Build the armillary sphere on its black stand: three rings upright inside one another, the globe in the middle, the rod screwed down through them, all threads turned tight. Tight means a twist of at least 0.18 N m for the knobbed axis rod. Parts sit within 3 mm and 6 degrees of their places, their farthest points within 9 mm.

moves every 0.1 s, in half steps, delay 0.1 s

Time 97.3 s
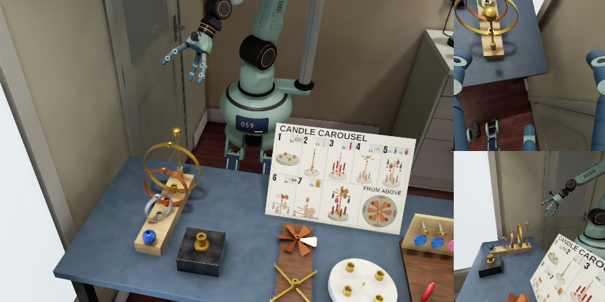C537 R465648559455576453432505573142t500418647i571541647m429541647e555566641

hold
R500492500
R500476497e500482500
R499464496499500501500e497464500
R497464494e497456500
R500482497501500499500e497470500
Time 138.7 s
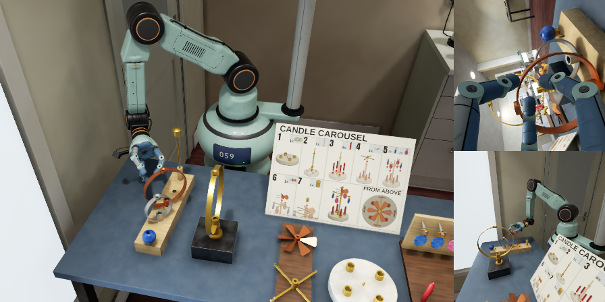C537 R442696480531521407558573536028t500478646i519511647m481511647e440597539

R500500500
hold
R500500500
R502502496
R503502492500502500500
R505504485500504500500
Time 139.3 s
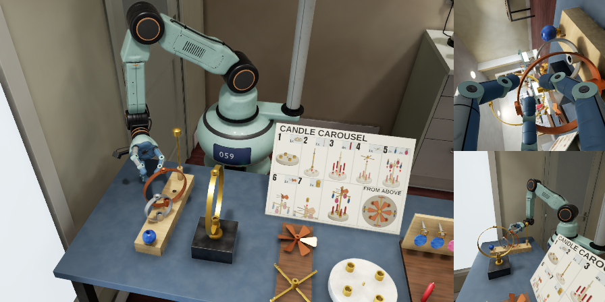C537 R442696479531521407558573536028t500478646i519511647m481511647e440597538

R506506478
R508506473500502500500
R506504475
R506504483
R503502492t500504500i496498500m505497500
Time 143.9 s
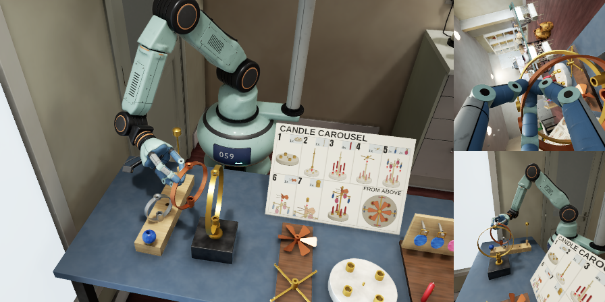C537 R472671443563521426542571557000t500491645i506503646m496504646e466583520

R540506478
R530502488
R519500493
hold
R501498499
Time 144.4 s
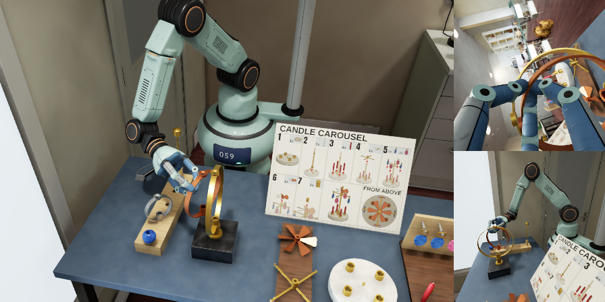C537 R480673438564522426542571557000t500491645i506503646m496504646e470583516

hold
hold
hold
R501500501
R503500500
R509500497
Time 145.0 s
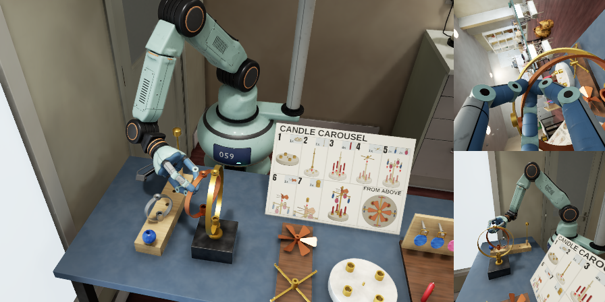C537 R480673438564521426542571557000t500491645i506503646m496504646e471583516

R513500496
R518500496
R521500493
R524498493
R523498495
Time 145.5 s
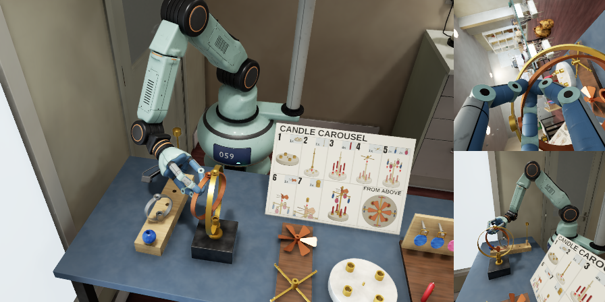C537 R486673436564521426542571557000t500491645i506503646m496504646e473582515

R518500496
R514500495
R510500496
hold
R501498501
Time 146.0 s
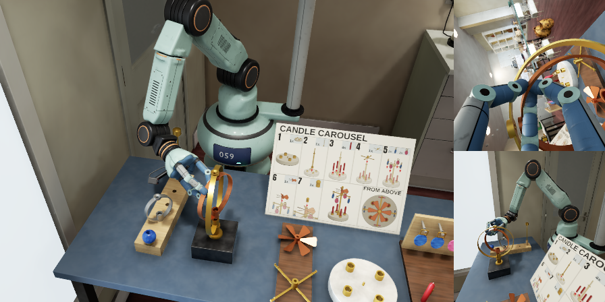C537 R489673435564522426542571557000t500491645i506503646m496504646e475582514

hold
hold
hold
R499500499
R499502499
R500504500
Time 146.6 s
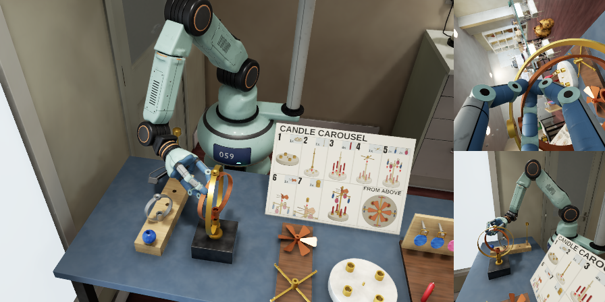C537 R489673435564522426542571557000t500491645i506503646m496504646e475582514

R500506500
R500510500
R500512500
R499510501
R499506501
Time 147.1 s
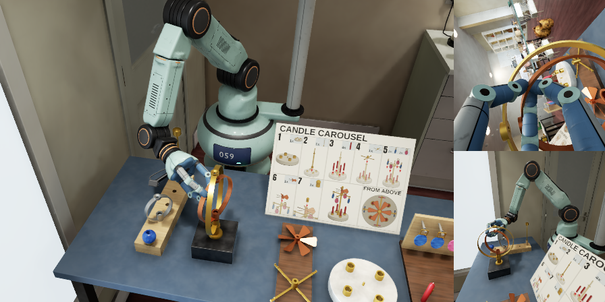C537 R489675435564522426542571557000t500491645i506503646m496504646e474583513

R500502500
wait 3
Rt500527480i468481467m532480466
Rt500513491i484490485m516490485
Rt500495499i505503498m494503498
Rt500488501i513508501m485507501
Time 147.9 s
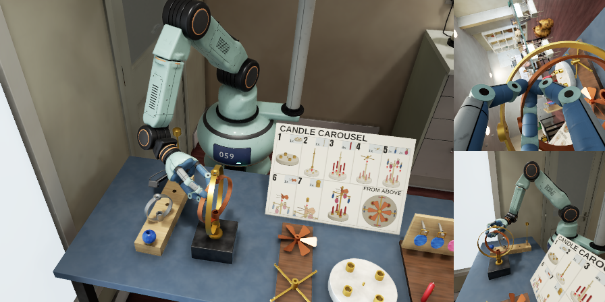C537 R489676435564522426542571557000t500490645i506504645m496504645e474584512

Rt500487502m483508502
Rt500490502m483507502
Rt500497501m488505501
R500500500i503500501m491502501
Rt500501500
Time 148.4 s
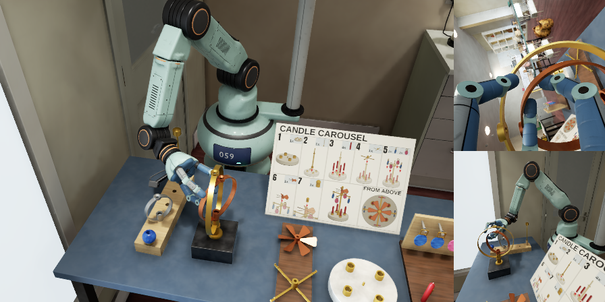C537 R489676435564522426542571557032t500477647i518512646m477514646e474584512

R500502500m497499501
R497504500i502499500m499498500
R497506500i501500500m504498500
R497506500i499500500m506498500
R497508500i499500500
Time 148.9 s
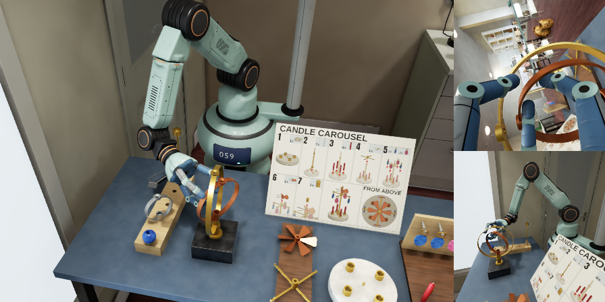C537 R488677435564522426542571557031t500478647i520511647m477512647e473585512

R497508500m504499500
hold
R500502500
hold
hold
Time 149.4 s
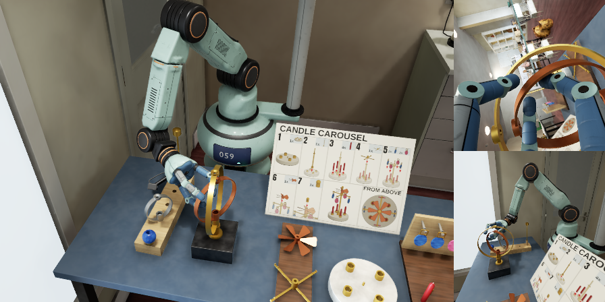C537 R488678435564522426542571557029t500478647i519511647m481511647e473586511

hold
hold
R499500501
R497500500
R494498503
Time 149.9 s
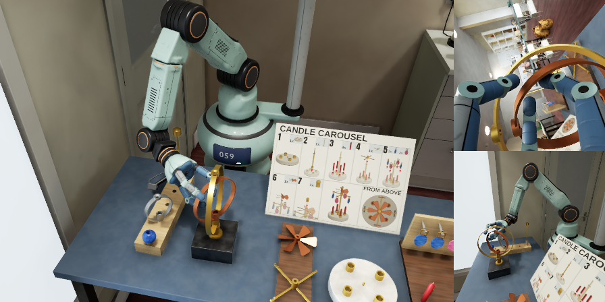C537 R488678435564522426542571557028t500478647i519511647m481511647e473586511

R490498507
R486496514
R481496521499498501500
R474494531498498504500
R470496535497498506500
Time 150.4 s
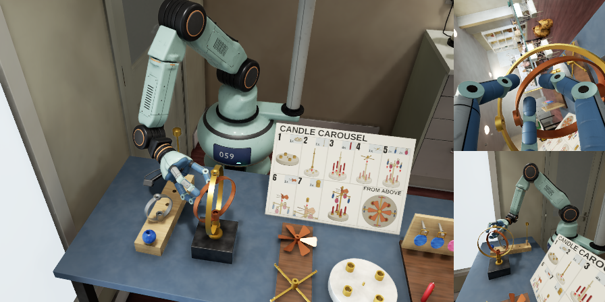C537 R483677440564522426541572557028t500478647i519511647m481511647e470585514

R467498537495498513500
R469504538493496518500
R472508535490492524500
R472512532487492529500
R472514529485492531500
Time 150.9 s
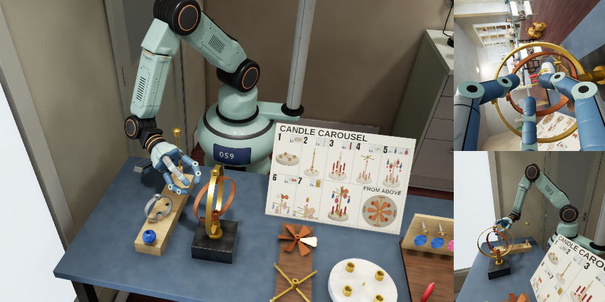C537 R475678450563527427524582551028t500478647i519511647m481511647e466583520

R475516526485490531500i499500499m502499499
R474518528485490531500t500506498i493496497m508495497
R472518529482490531500t500501500i499500500m501499500
R474516531481490529500t500507497i491495496m509495496
R475516529480490528500t500499501i502501501m498501501
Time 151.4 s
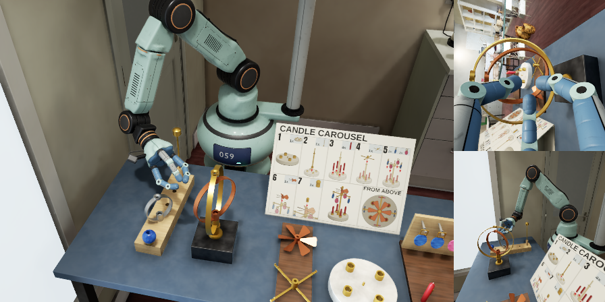C537 R468683457561533428494592538020t500481646i515509645m485509646e462583524

R477516528481490526500
R477518528478490526500
R477520528478490526500
R477518528477490525500
R477518528475490524500
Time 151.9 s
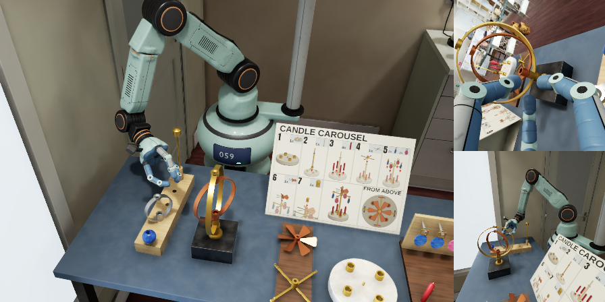C537 R462687464559533427471594519023t500480647i517510646m484509646e457586526

R477520528475490524500
R477518528474490522500
R477520528473490521500
R477524528471490519500
R475528524471492519500
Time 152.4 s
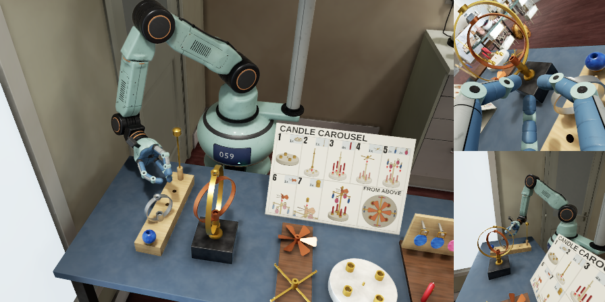C537 R455693473560525424450586489023t500480647i517510646m484510646e446595530

R476534518470492518500
R477540514471492516500
R480546508471492516500
R484550501473492515500
R492544494479494509500
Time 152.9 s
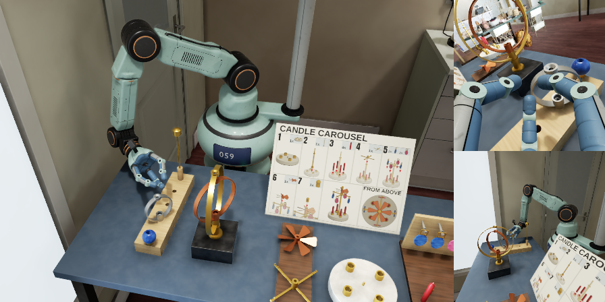C537 R450704476563514424440571463023t500480647i517510646m484510646e435611530

R499534493484496507500
R502522493490498504500
R503512494494498503500
R503504497499500501500
hold
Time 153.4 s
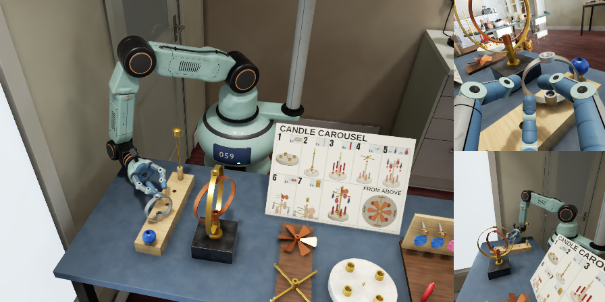C537 R450709474565509424439565456023t500480647i517510646m484510646e433619528

R500500500
hold
hold
R502500496
R507500490
R513502482
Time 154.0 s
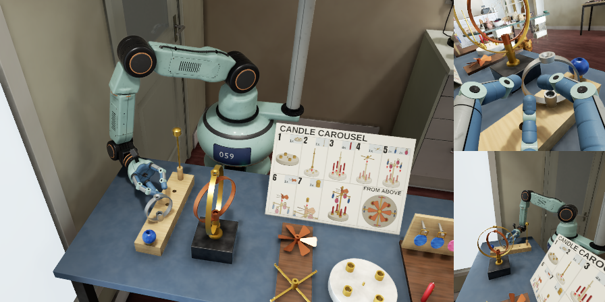C537 R450709473564510424438565456023t500480647i517510646m484510646e433619527

R519504476501500501500
R519504476
R516502479
R512502486
R507502493t500505500i497498500m504498500
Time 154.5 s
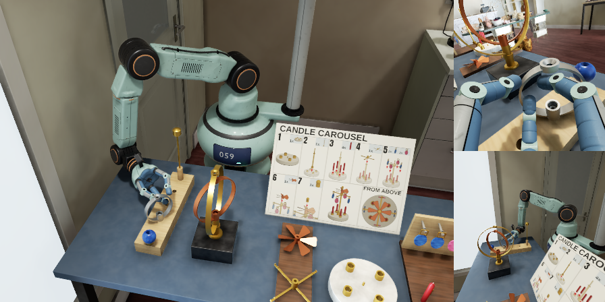C537 R455710468564511424438565456023t500480647i517510646m484510646e435619523

R504498496
R504494499t500505500i497498500m504498500
R503494500t500499499i496498500m504497500
R501496499t500498500m504497500
R500496500i497498500m504497500
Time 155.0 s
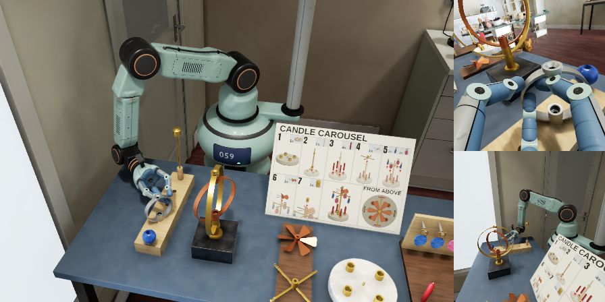C537 R456709467564511424438565456014t500483646i513507646m489506647e436618522

R500496500i496498500m504498500
Rm504498500
Ri496498500m505498500
Ri496498500m504498500
Ri496498500m503498500
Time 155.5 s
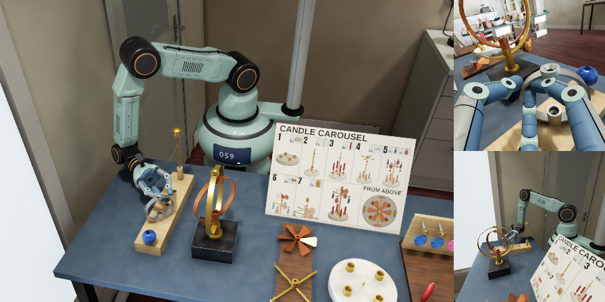C537 R456709467564511424438565456007t500482647i509505646m494504647e436617522

Ri496497500
R500500500499500501500t500507498i492495496m509495495
R500498500494500506500t500520490i477487482m525486481
R500496500493500510500t500505500i497499499m502500499
R500490500494500508500t500508496i486493492m515493491
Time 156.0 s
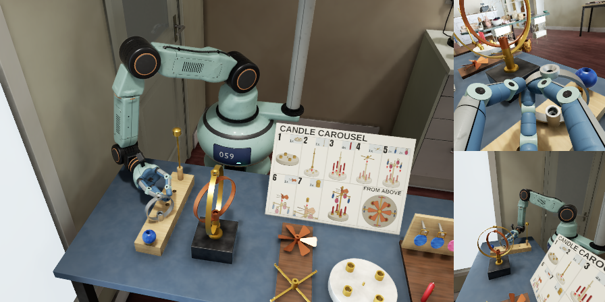C537 R456708467564510424436562455000t500487645i506502646m495501647e436617522

R501484501496500504500t500519488i472485477m529485476
R501480501t500530477i462478458m539478457
R500478500499500501500t500529479i463478459
R500482500i463478460m539480458
R500490500i464479461
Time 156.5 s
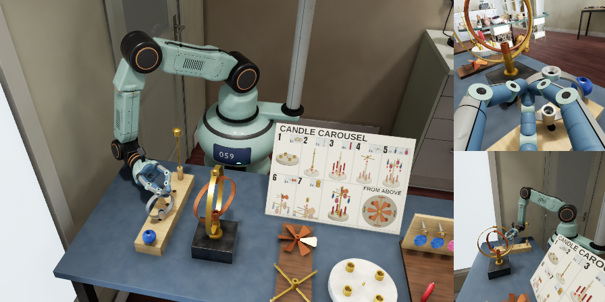C537 R456703467564511424434559453000t500489644i504502646m495501647e438612523

hold
hold
hold
R503496500
R504490499499498501500
R510478496497494503500
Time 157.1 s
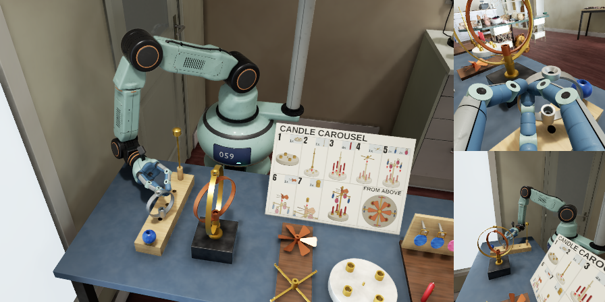C537 R456702467564511424434558453000t500489644i503502645m495501647e439611523

R517466495497490503500
R528456492497482503500
R538448488496476504500
R546446484496472504500
R550448483497470503500
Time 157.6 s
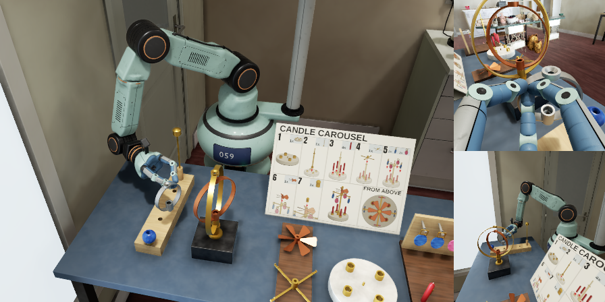C537 R463692465574511434440555442000t500489644i503502645m495500647e444604521

R553452483499468499500
R553456480500468497500
R550466477501472499500
R550474477500476500500
R549482478500484500500
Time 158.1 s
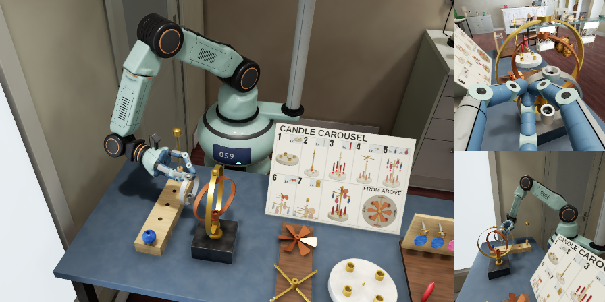C537 R479680460590511459460555427000t500489644i503502645m495500647e456597513

R543488478501490499500
R533494482
R523498486499498499500
R513500493
R507500496
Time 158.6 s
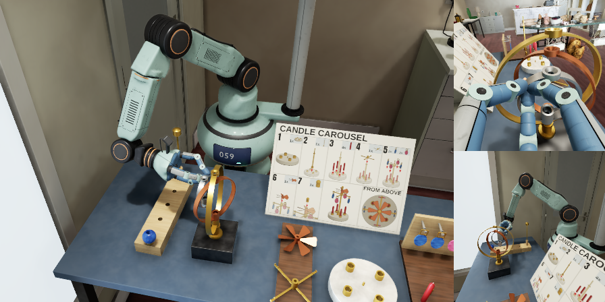C537 R487678456593510463464556425000t500489644i503503645m495500647e461596510

hold
hold
hold
R500500500
R504500499
R509500495
